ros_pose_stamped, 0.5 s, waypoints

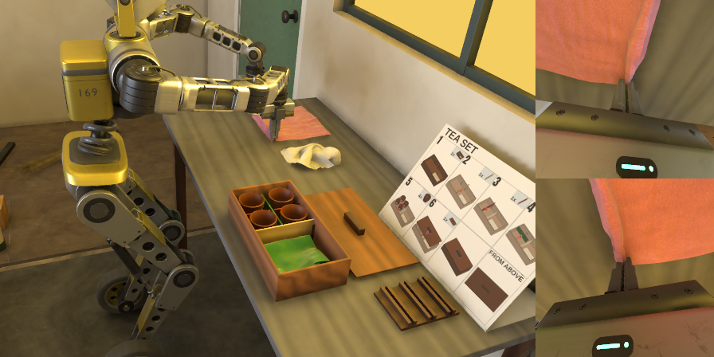R 502 66 23, 0 -1 -100, 100 1 0, 2. L 499 288 26, 0 0 -100, -100 -2 0, 2. Base. Camera -58 -1337 803, 31 79 -53, 94 -32 7
right_pose: {position: {x: 0.5024, y: 0.0660, z: 0.0226}, orientation: {x: 0.702, y: 0.712, z: -0.003, w: 0.002}}
right_gripper: {position: 0.0019}
left_pose: {position: {x: 0.4988, y: 0.2876, z: 0.0256}, orientation: {x: -0.715, y: 0.699, z: 0.000, w: 0.001}}
left_gripper: {position: 0.0019}
base: {forward: 0.0000, left: 0.0000, turn_left: 0.000}

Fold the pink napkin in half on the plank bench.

right_pose: {position: {x: 0.4355, y: 0.0473, z: 0.0241}, orientation: {x: 0.702, y: 0.713, z: -0.005, w: 0.000}}
right_gripper: {position: 0.0000}
left_pose: {position: {x: 0.4270, y: 0.2689, z: 0.0261}, orientation: {x: -0.715, y: 0.699, z: 0.001, w: 0.000}}
left_gripper: {position: 0.0000}
